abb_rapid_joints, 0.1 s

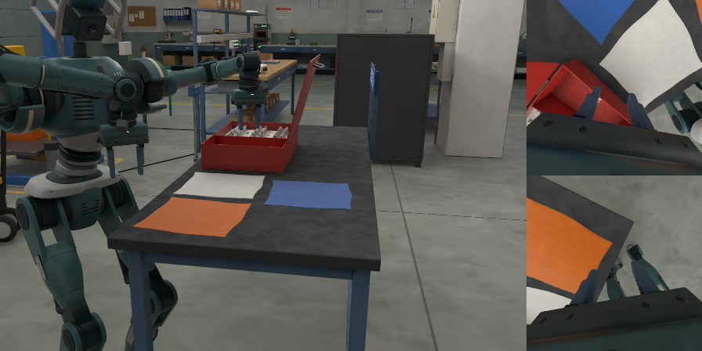R joints 115 32 -108 121 -74 76 -73, 353 -91 145, 0 0 -100, -40 -92 0, 59. L joints 76 101 -62 122 99 -100 -4, 293 443 181, 1 0 -100, -44 -90 -1, 48. Torso joints 387. Base. Camera 1424 -824 503, -62 73 -28, 76 65 1
T_ROB_R: MoveAbsJ [114.6,32.4,-107.9,120.8,-74.0,76.3,-73.4], vmax, fine, tool0;
T_ROB_R: g_MoveTo 59.0;
T_ROB_L: MoveAbsJ [75.6,101.0,-61.9,121.9,99.5,-100.1,-4.0], vmax, fine, tool0;
T_ROB_L: g_MoveTo 47.7;
Set_torso [386.7];
Set_base [0.0,0.0,0.0];

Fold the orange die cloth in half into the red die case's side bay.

T_ROB_R: MoveAbsJ [114.0,29.1,-107.7,119.1,-73.9,75.6,-78.0], vmax, fine, tool0;
T_ROB_L: MoveAbsJ [75.0,91.6,-60.3,123.2,98.2,-101.6,14.7], vmax, fine, tool0;
Set_base [-0.1,0.2,0.0];
